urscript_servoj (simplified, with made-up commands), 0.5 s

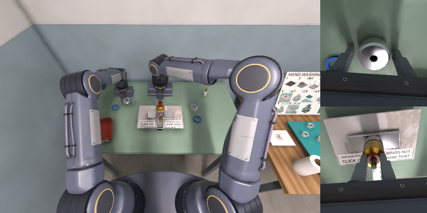R joints -17 43 20 82 -32 71 49, 482 -1 169, 0 0 -100, -2 -100 0, 23. L joints -3 60 -9 62 -14 59 5, 619 221 16, 0 0 -100, 0 -100 0, 72. Torso joints 506. Base. Head 0 52. Camera 49 0 693, 61 0 -79, 0 -100 0
right: servoj([-0.3043, 0.7533, 0.3478, 1.4375, -0.5608, 1.2466, 0.8589])
right: rq_move(201)
left: servoj([-0.0502, 1.0409, -0.1648, 1.0831, -0.2423, 1.0249, 0.0935])
left: rq_move(87)
set_torso([0.506])
set_base([0.000, 0.000, 0.0000])
set_head([-0.0016, 0.9075])

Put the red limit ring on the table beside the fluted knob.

right: servoj([-0.3046, 0.7127, 0.3898, 1.3661, -0.5472, 1.3637, 0.8382])
right: rq_move(213)
left: servoj([-0.0583, 0.9497, -0.0924, 1.1087, -0.3149, 1.0995, -0.2108])
set_head([-0.0031, 0.9063])
